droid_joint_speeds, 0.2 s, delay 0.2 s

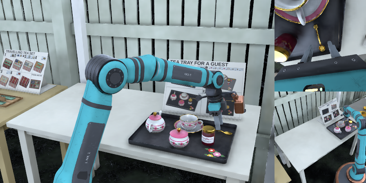R joints 4 18 92 -11 65 64, 840 -91 49, 9 -18 -98, 89 45 0, 50. Camera -222 -854 720, 57 74 -36, 78 -62 -4

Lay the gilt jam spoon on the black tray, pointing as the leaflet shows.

[-0.01, -0.16, -0.12, 0.21, 0.39, -0.07, 0.33]
